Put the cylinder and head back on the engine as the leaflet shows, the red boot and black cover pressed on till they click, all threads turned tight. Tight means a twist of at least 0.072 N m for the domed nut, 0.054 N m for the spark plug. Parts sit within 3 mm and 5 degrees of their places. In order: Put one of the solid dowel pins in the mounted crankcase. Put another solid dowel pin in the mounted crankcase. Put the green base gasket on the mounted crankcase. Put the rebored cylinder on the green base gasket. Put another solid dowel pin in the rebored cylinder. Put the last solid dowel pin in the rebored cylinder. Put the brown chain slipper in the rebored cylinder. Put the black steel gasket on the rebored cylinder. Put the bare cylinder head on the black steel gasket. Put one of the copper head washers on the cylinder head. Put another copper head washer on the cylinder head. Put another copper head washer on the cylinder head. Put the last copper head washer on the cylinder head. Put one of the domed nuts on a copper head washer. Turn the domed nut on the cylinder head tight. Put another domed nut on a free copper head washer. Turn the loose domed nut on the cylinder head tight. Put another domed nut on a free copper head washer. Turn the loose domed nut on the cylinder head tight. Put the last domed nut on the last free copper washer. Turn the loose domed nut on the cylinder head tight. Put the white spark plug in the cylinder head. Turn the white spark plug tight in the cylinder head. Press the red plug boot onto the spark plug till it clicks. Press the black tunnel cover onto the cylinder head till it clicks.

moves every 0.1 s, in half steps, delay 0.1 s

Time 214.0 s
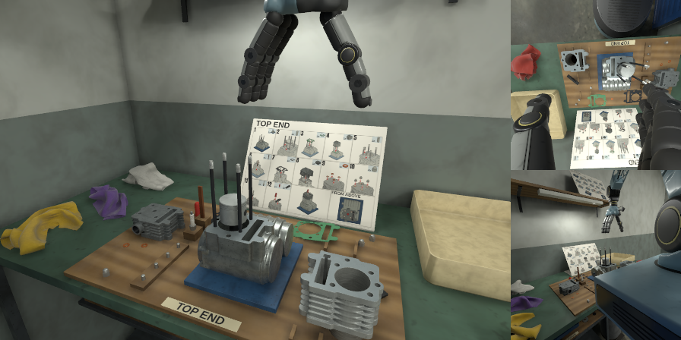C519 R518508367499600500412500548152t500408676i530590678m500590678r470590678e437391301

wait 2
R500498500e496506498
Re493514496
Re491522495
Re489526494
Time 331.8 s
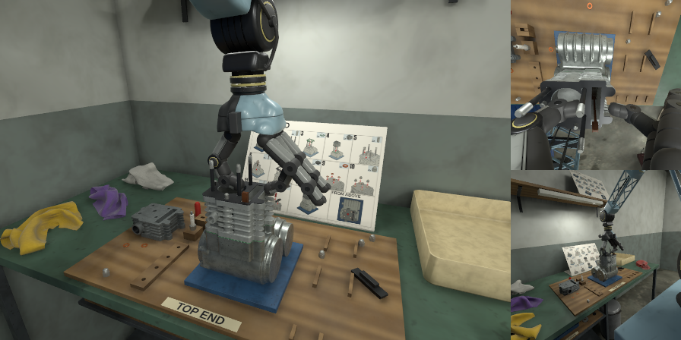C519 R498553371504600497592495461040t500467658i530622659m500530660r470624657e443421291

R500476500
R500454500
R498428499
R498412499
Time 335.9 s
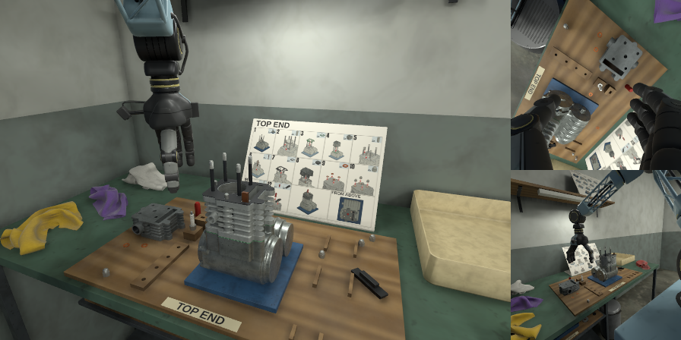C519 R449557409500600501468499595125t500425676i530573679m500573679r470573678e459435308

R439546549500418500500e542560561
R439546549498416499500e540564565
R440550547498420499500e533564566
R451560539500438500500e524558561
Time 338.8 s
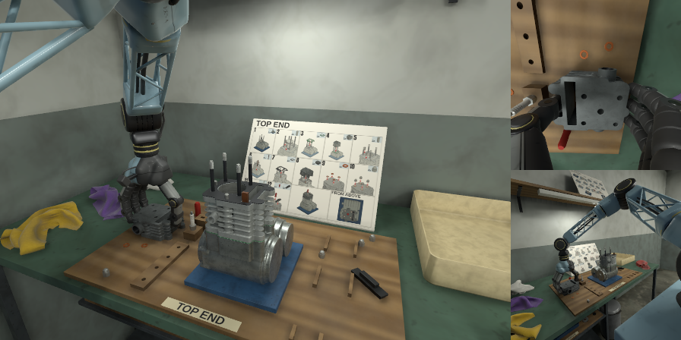C519 R431594423500600500408500538104t500435676i530558679m500562678r470558678e471463335

Rt500515501i500497500m500491500r500496500
Rt500530500i500490500m500484500r500490500
Rt500531498i500487500m500483500r500486499
Rt500533496i500482498m500476498r500480498
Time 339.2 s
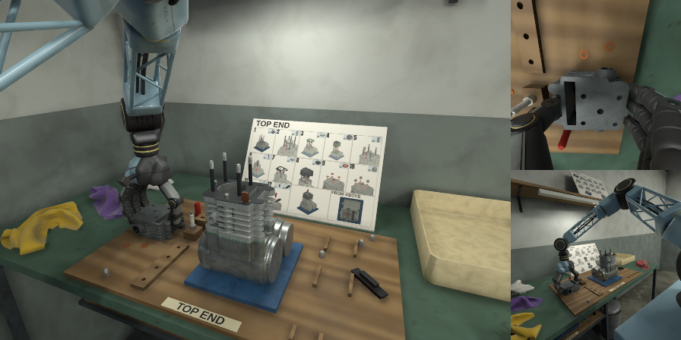C519 R431594423500600500408500538101t500437677i530556678m500561678r470556678e471463335

Rt500534496i500481499m500475499r500480498
hold
Rm500476499
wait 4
R500498500
hold
hold
R498478499
R498456499
R500426500
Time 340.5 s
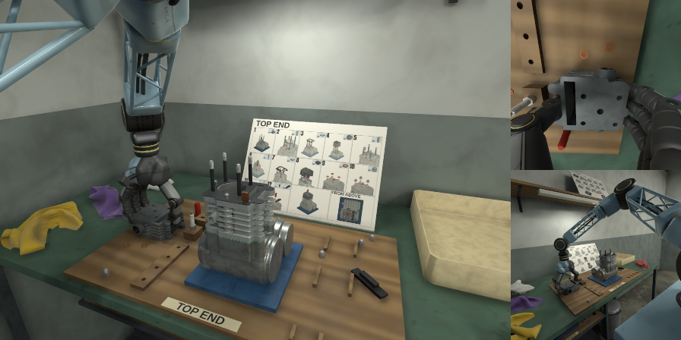C519 R430593423499600500408500538101t500436676i530555678m500561678r470555678e471461333

R500400500e491460463
R501380498
R501366498
R502360496e480446453
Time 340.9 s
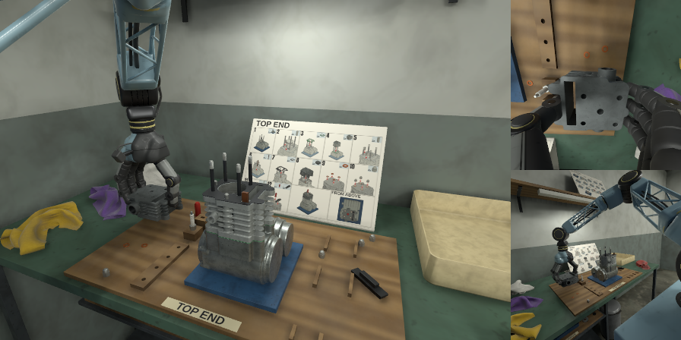C519 R431573423500600500408500538101t500436676i530555678m500561678r470555678e468451325

R506360494
R522366485
R536372472
R553386456e496462425
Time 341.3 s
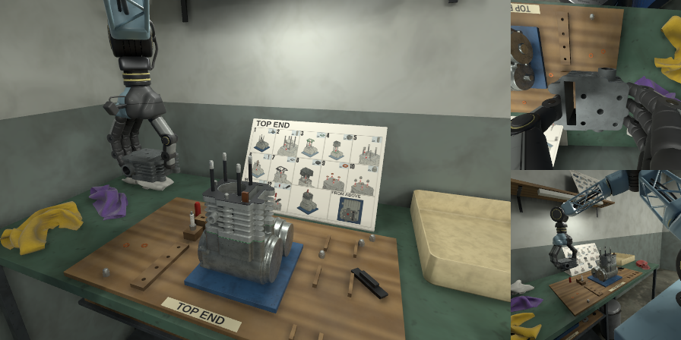C519 R433547421500600500407500538101t500436676i530555678m500561678r470555678e464441313

R572402444
R589424433
R595438426
R599450422e510482410
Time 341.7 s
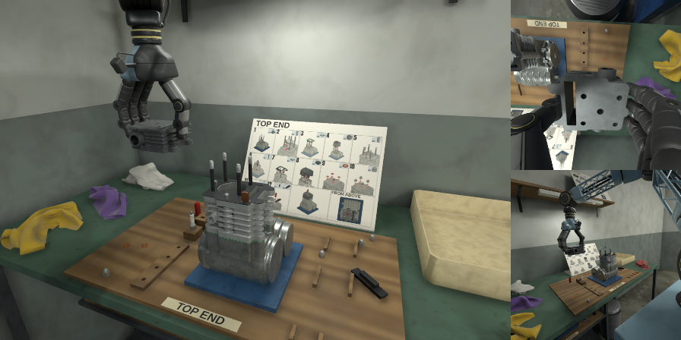C519 R448529410500600500407499538101t500436676i530555678m500561678r470555678e464435295

R602456421
R603458420
R601458419
R601458419e507498424
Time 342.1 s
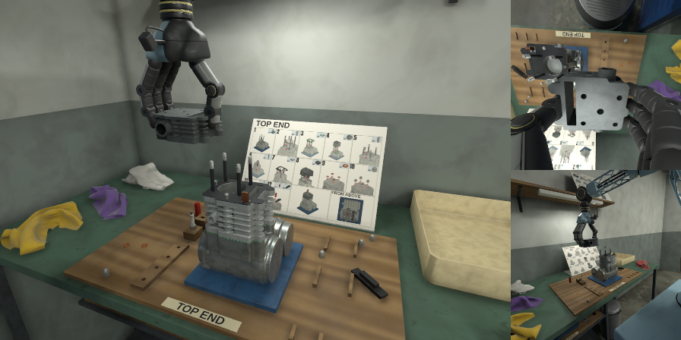C519 R468521394499600500407499538101t500436676i530555678m500561678r470555678e466432278

R599464422
R588486432
R569512444
R540536469
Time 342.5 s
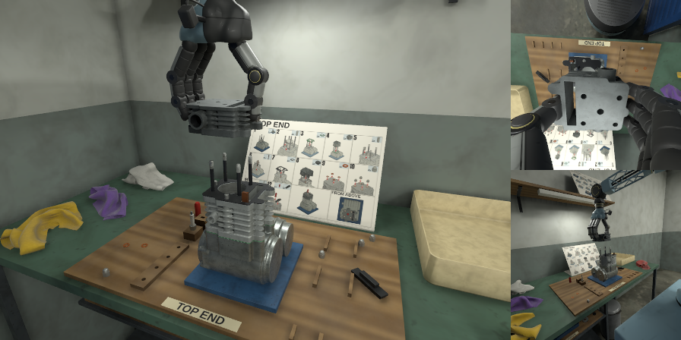C519 R487517379499600500407499538101t500436676i530555678m500561678r470555678e468433265

R517544489
R500530500
R497508501
hold
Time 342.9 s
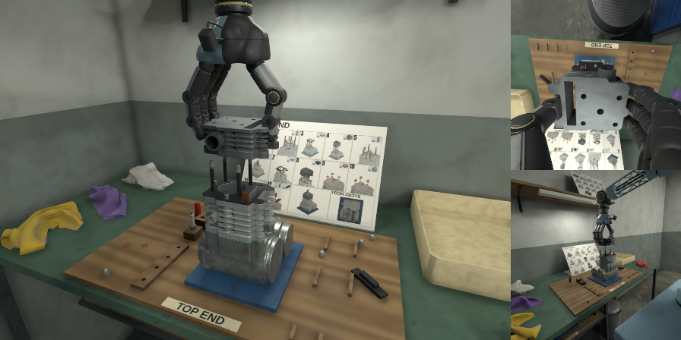C519 R491525377499600500408499538101t500436676i530555678m500560678r470555678e470435265

hold
R496498495e503504495
R492500489e502502492
R492500486e496498491
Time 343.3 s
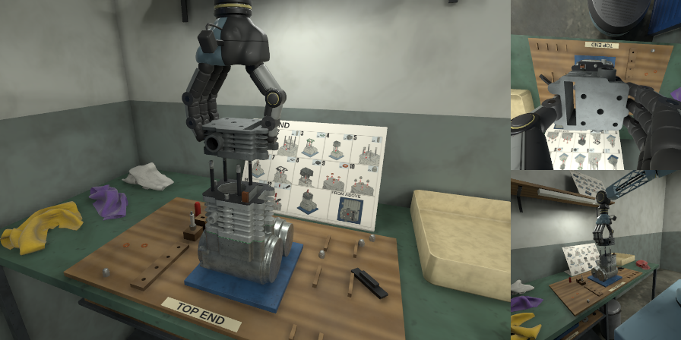C519 R490525376499600500408500538101t500436676i530555678m500560678r470555678e471435264

R492498489498498499500
R495502493
R497508496
R499510497
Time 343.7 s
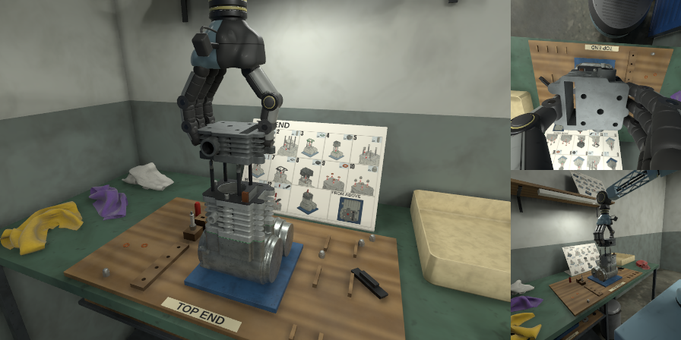C519 R489526374500600499407500537101t500436676i530555678m500560678r470555678e470435263

R498510499
R500508500
R500508500
hold
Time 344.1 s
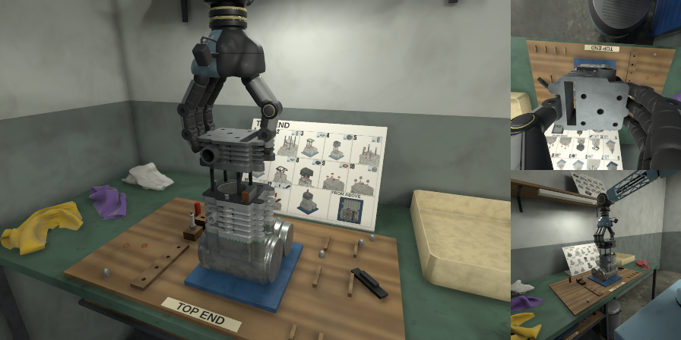C519 R489530374500600499407500537101t500436676i530555678m500560678r470555678e471436263

hold
hold
R500506500
R500520500
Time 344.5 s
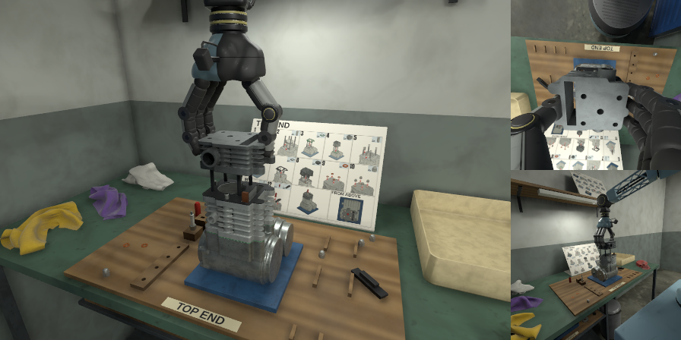C519 R489531374500600499407500537101t500436676i530555678m500560678r470555678e471436263

R499534502
R500540500
R500536500
R500526500
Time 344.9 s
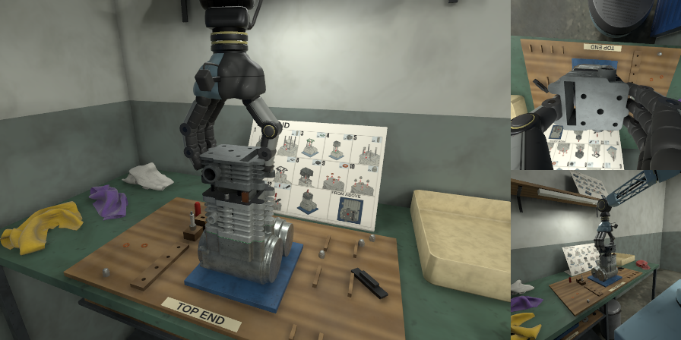C519 R489539374500600499407500537101t500436676i530555678m500560678r470555678e473438265

R499520502
R499518502e514512503
R500510500e512508500
Re505504498
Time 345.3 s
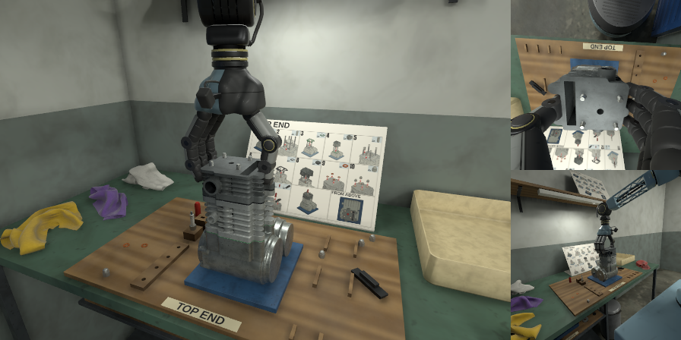C519 R489543374499600499407500537101t500436676i530555678m500560678r470555678e476439265

hold
hold
hold
R499504502t500529498i500492500m500477499r500488500
Rt500522500i500497501m500485501r500495502
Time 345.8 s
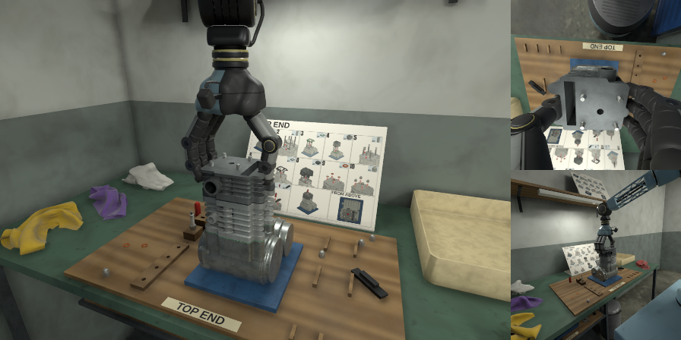C519 R489544374499600499407500537101t500436676i530555678m500560678r470555678e476440265

Rt500504505i500523501m500502504r500524501
R500504500500500500500t500481503i500549492m500514503r500549493
Rt500475500i500558482m500527499r500564478
Rt500477497i500541482m500524497
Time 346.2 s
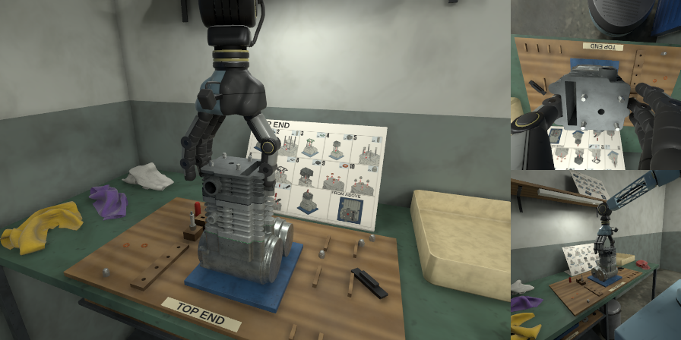C519 R489544374499600499407500537129t500423680i530599673m500575681r470601673e476440265

Rt500485496i500521488r500522486
Rt500492498i500509494m500506499r500509493
Ri500507494r500503497
R500498500t500500499m500498500
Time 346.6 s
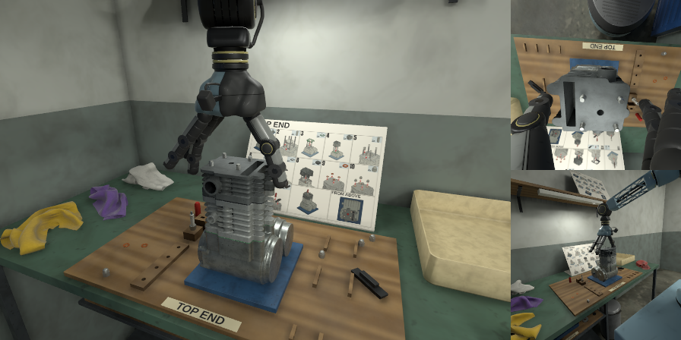C519 R489544374499600499407500537152t500408676i530620661m500591678r470624658e476440265

R500488500t500505500m500493500
R500478500t500508500m500491500
R500468500t500510499m500490499
R500462500t500510499m500490499
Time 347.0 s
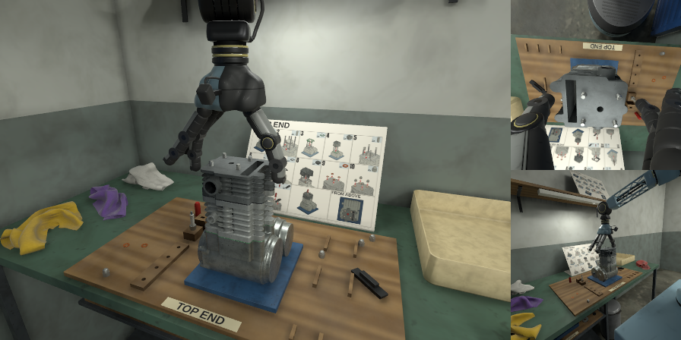C519 R489540374499600499407500537140t500417676i530620661m500581679r470624657e475439265

R500454500t500509499m500490499
R501448503t500507500m500490500
R507456515500498500500t500506500m500490500
R517474532t500506500m500489500
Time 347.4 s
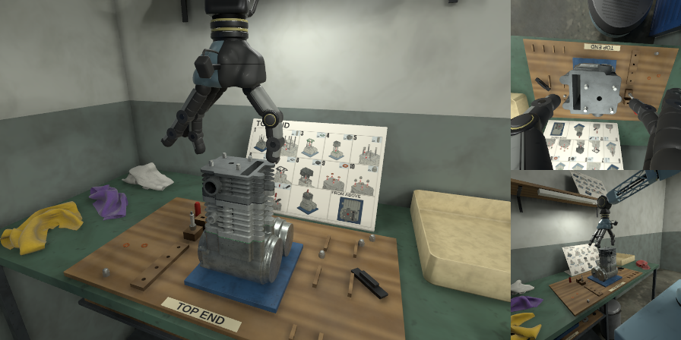C519 R489531375500600500407500537118t500426676i530620661m500568678r470624657e472436264

R523504545t500507500m500489500
R526526548t500508500m500489500
R526540548t500508500m500488501e536536547
R526540548501498498500t500509500m500488500e537538545
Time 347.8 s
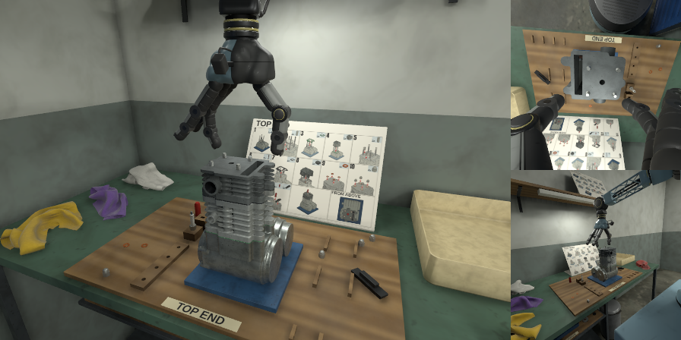C519 R495534385499600499407499537097t500434676i530620661m500554678r470624657e478441273

R526542548t500509500m500488494
R526540548t500509500m500488489
R523540549t500509500m500489485
R525540550501498498500t500509500m500490488
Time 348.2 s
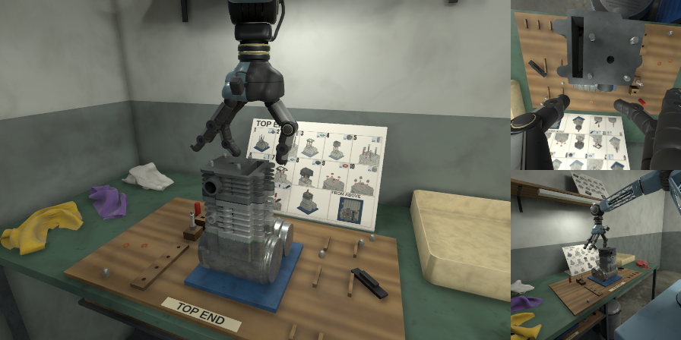C519 R500542395499600499407500536071t500443676i530620661m500538668r470624657e484449283

R526540548t500509498m500491493
R526540548t500510493m500490497e526542544
R524540547t500511488m500491499
R526542548t500511484
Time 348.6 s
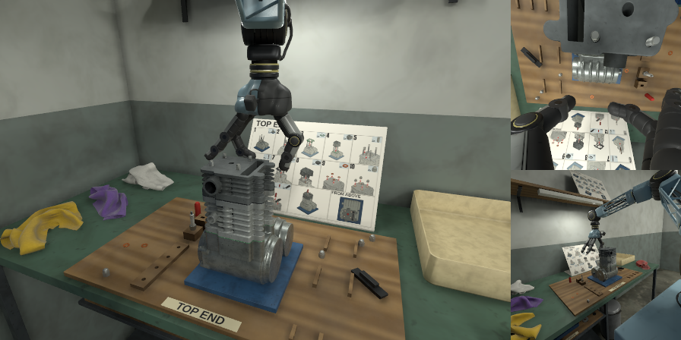C519 R505551405499600499406500535047t500456670i530620661m500526661r470624657e489458293

R526540548503498499500t500510488m500494500
R526540548t500509493m500496500
R525542546t500507498
R522546544t500506500
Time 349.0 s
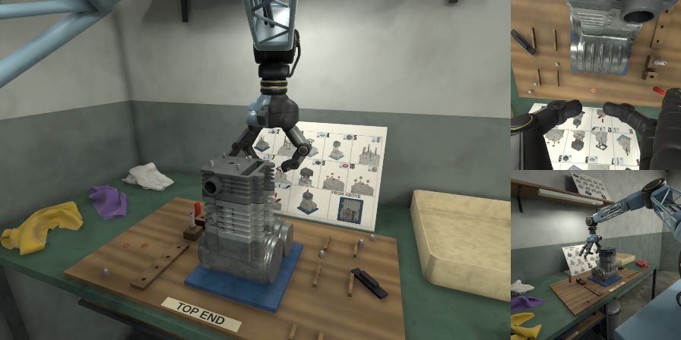C519 R510559415499600500406499534029t500468657i530620661m500521660r470624657e492466303

R520552538501498498500t500505501e515546540
R518556533t500507500e513544534
R515562527e513542530
R509562521t500502500e512538525
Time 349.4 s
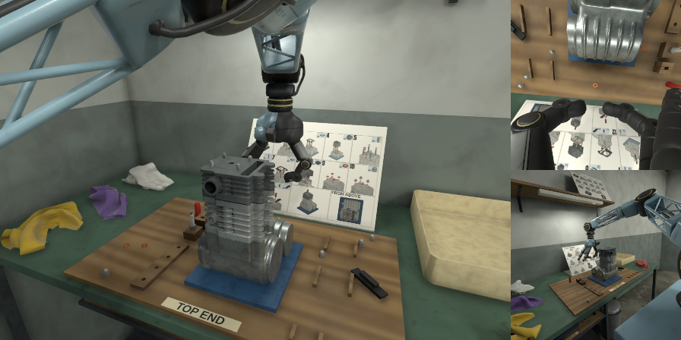C519 R514571422499600500406500533023t500475658i530620661m500520660r470624657e495475311

R507564513t500501499i500504497m500496498r500499501e511534517
R503568506t500501500i500505496m500500499r500501500e511532513
R501566503m500499500e511530508
R499562502t500502500m500502501e511530508
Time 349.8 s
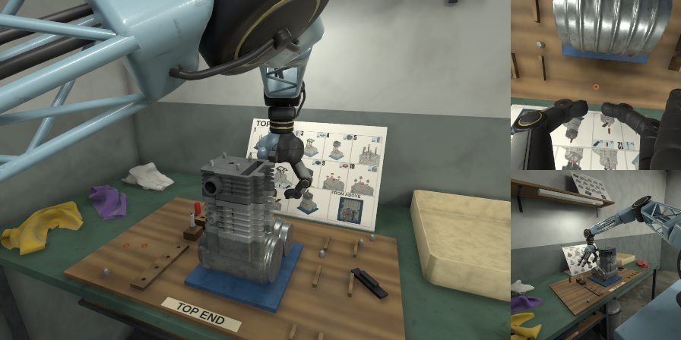C519 R515584424500600500406500533020t500476658i530624658m500519659r470625656e497482314

R500556500e511526506
R501552498e508522507
R501544498e506520506
R500536500e504518505
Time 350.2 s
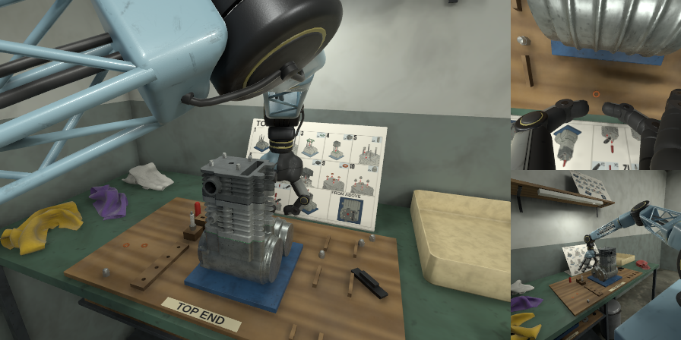C519 R515595424500600500406500533020t500477658i530623658m500520660r470625656e499487316

R500528500e505514503
R500520500e504510502
Re502504501
hold
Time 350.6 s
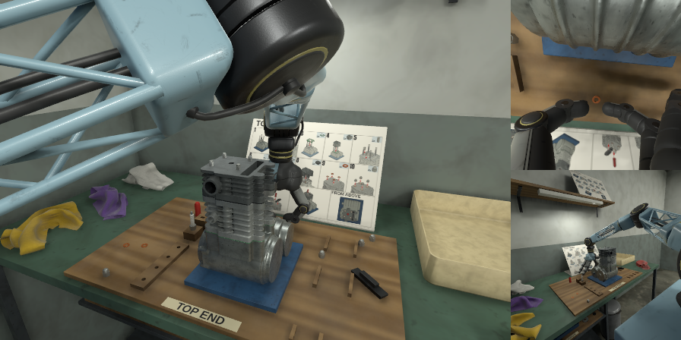C519 R515600424500600500406500533020t500477658i530623658m500520660r470625656e499490317

R500498500
hold
R500502500
R498512499
R496522500
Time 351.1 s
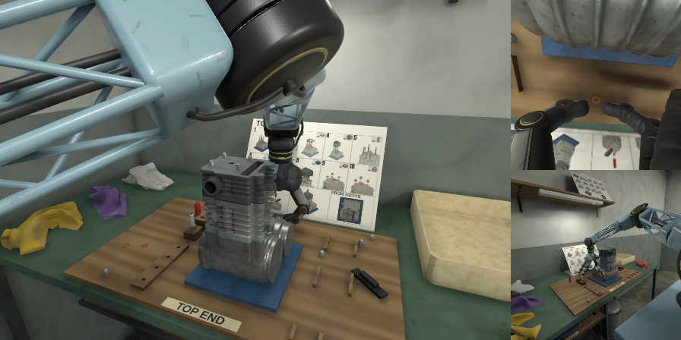C519 R515600424500600500406500533020t500477658i530623658m500520660r470625656e499490317

R497526501
R499520502
R500512500
hold
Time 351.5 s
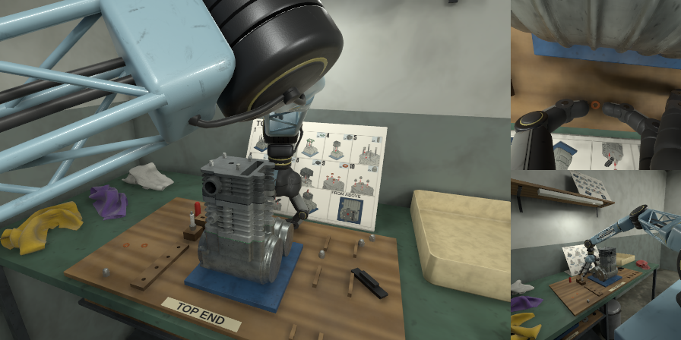C519 R515604424500600500406500533019t500477658i530623658m500520660r470625656e500492318

hold
Rt500501500m500499500
Rt500505500m500495500
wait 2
Rt500503501m500496501
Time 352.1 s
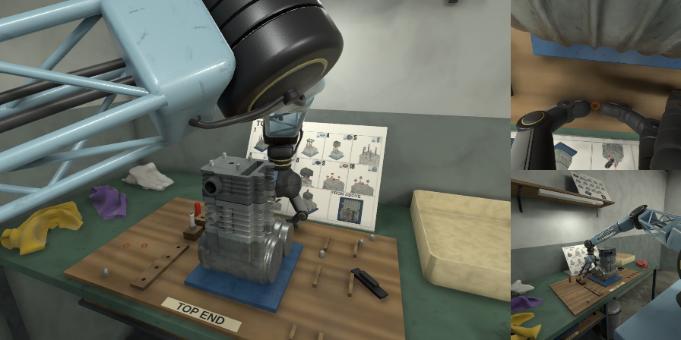C519 R515604424500600500406500533012t500481657i530623658m500516659r470625656e500492317

Rt500503501m500496501
Rm500496501
Rt500499500m500499500r500499501
Rt500501498i500499500m500496497r500497503
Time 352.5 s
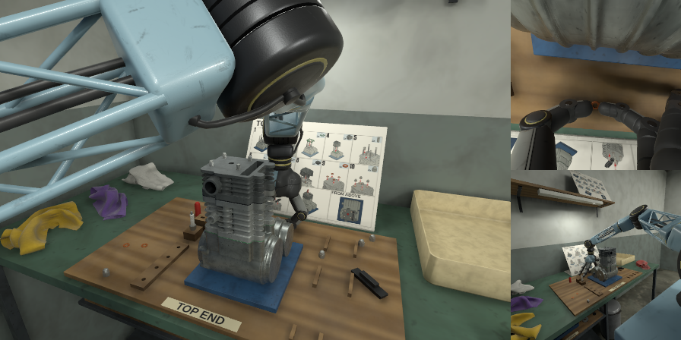C519 R515604424500600500406500533008t500483658i530623658m500514661r470625656e500491317

Rt500503497i500496504m500494496r500493506
Ri500492506m500493496r500492507
Rt500505498i500491507r500492506
R500504500498500499500i500492506r500492506
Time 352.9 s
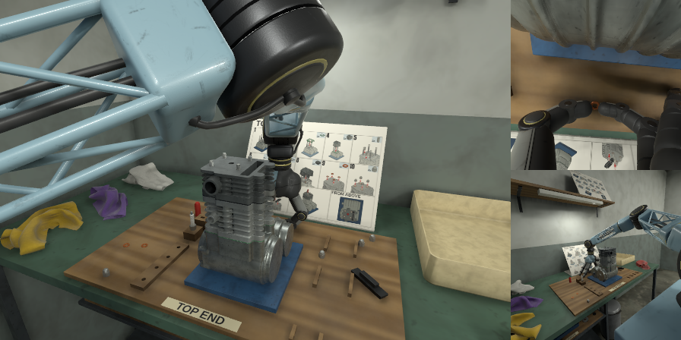C519 R514604424500600500406499533008t500482657i530619662m500514660r470620661e500492317

Ri500492506r500492506
hold
R504500497i500492506m500492497r500492506
R503480499
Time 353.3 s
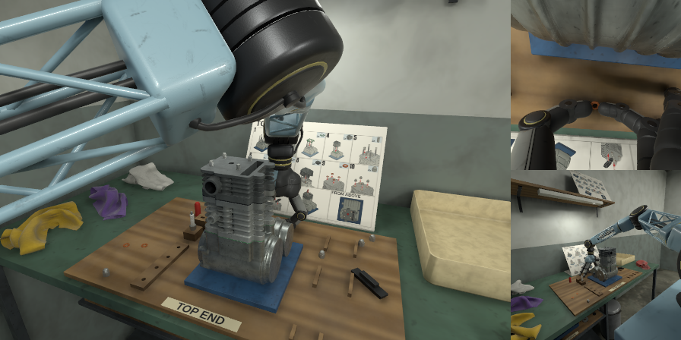C519 R514604424498600500406498533008t500482658i530617664m500514660r470617664e500492317

R501452498i500492506r500492506e493474492
R500416500499498497500i500492505r500492505e489458487
R501388498499496497500e485446482
R500370500500496500500e477438483
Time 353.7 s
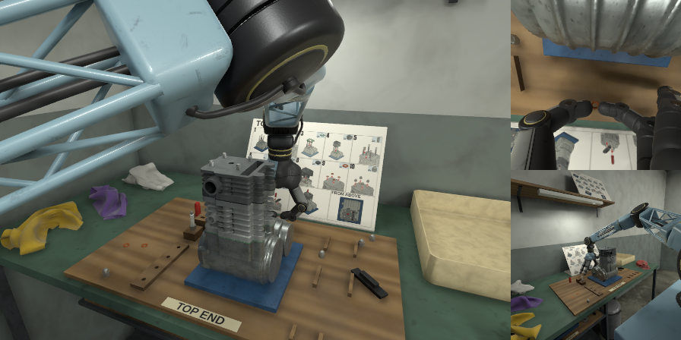C519 R515592424500600500405500532008t500482658i530607671m500514660r470607671e498484315

R496364498500496500500i500495502r500496502e476440482
R491364488499496502500i500495503r500495503e475436475
R482366474499494502500i500494503e475432466
R468376455i500495503r500496502e476426448
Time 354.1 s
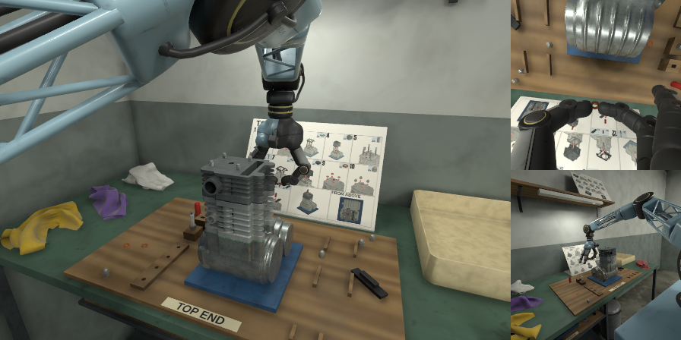C519 R513565422500600500404500529008t500482658i530602673m500514660r470602673e493471309

R453392436500496500500e474424431
R441412416500494500500e472420414
R432430404499494502500e468422405
R427446396r500498500e462426402
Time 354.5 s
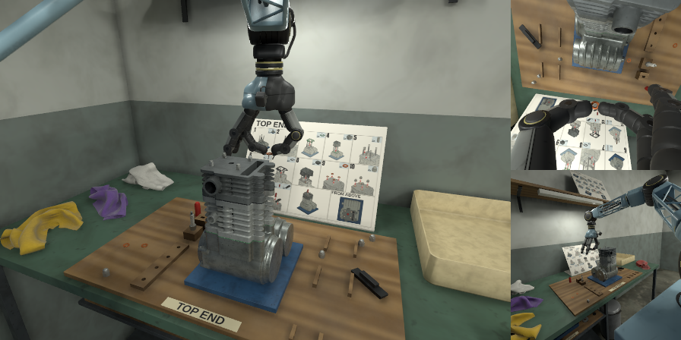C519 R504544408500600501403500526008t500482658i530597676m500514660r470599675e487454292

R426456393498496504500e457432399
R426460393498496504500i500500499r500497501e453436402
R429462397498496504500e449442406
R432468404499496502500e448450412
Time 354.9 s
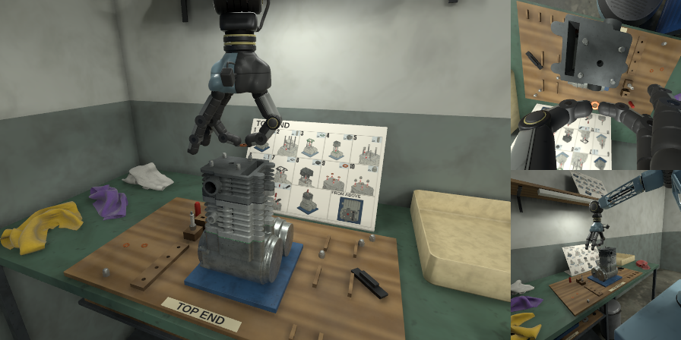C519 R489534387500600501403500523008t500482658i530597676m500514660r470596676e477440271

R437476411i500498501m500492495e451460419
R456502439498498504500e473480449
R480532473e500502484
R497536496
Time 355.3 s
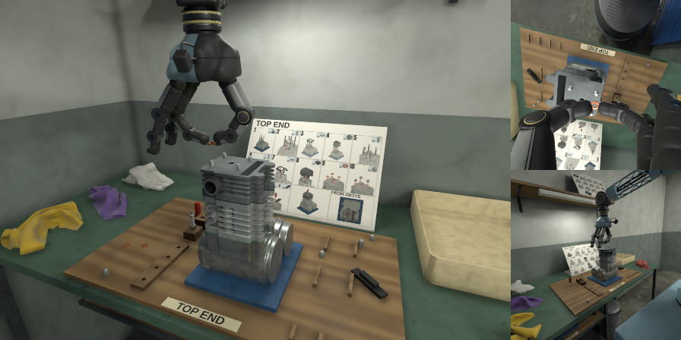C519 R478532372500600501402500521008t500482658i530595676m500513660r470595676e470435260

R502518501
hold
hold
hold
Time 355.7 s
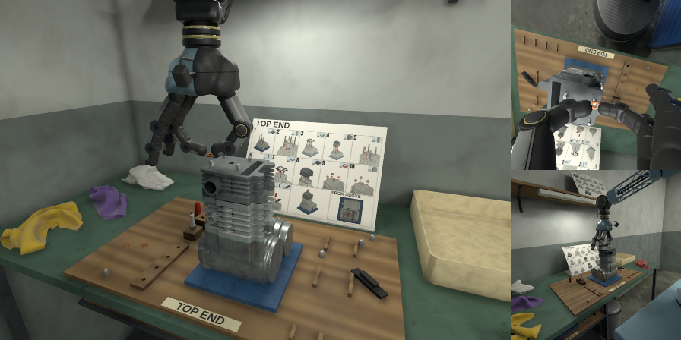C519 R478535372499600500402499521008t500482658i530595676m500513660r470595676e471436261

hold
R500506500
R501512498
R502514501
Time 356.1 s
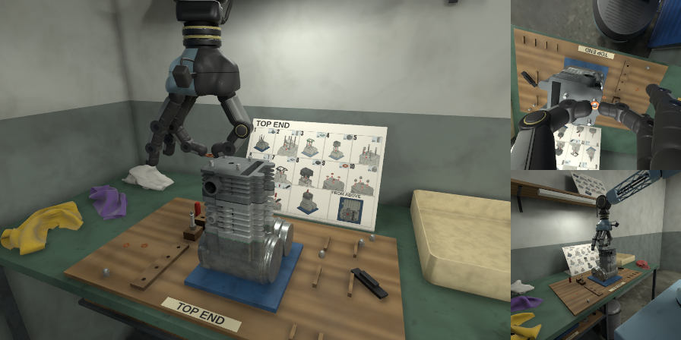C519 R478536372499600500402499521008t500482658i530595676m500513660r470595676e471436261

R501510503
R500508504
R502508501
R501510498
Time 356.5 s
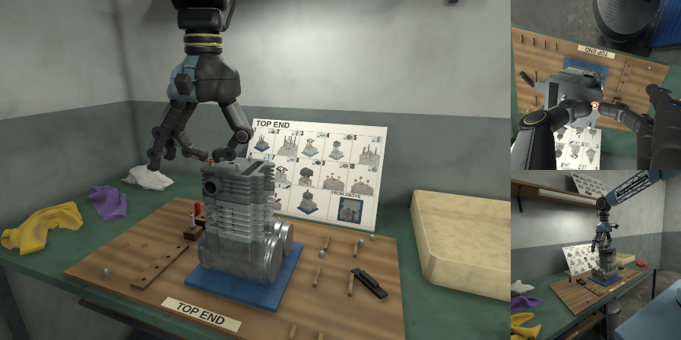C519 R478538372499600500402499521008t500482658i530595676m500513660r470595676e472437262

R500512500
R500510500
R500504500
hold
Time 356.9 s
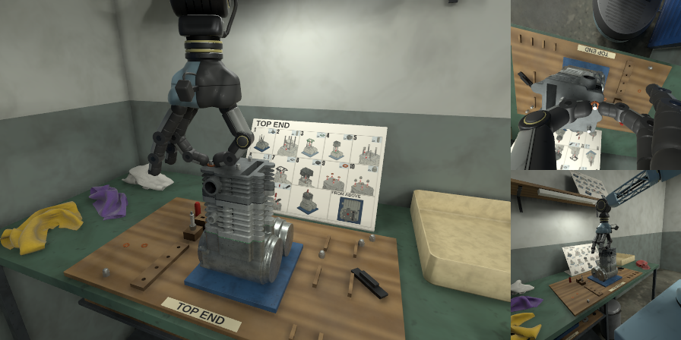C519 R478540372499600500402499521008t500482658i530595676m500514660r470595676e473437262

hold
Rt500504498m500494497
Rt500501499m500498499
Rt500499500m500501500
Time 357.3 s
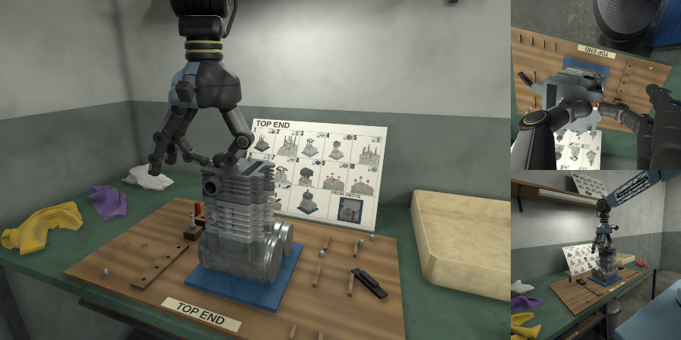C519 R478540372499600500402499521008t500482658i530595676m500513660r470595676e473437262

hold
Rt500498500m500501500
Rm500502500
Rt500496500m500503500
